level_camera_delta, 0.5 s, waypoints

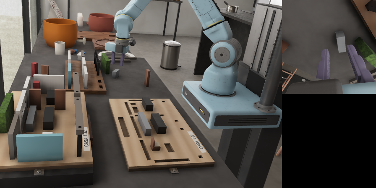R -50 425 1330, 0 100 0, -95 0 31, 32. Base. Camera 508, 4 40 92, 99 -11 0

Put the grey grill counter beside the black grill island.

R494516521501502500500 B500500500
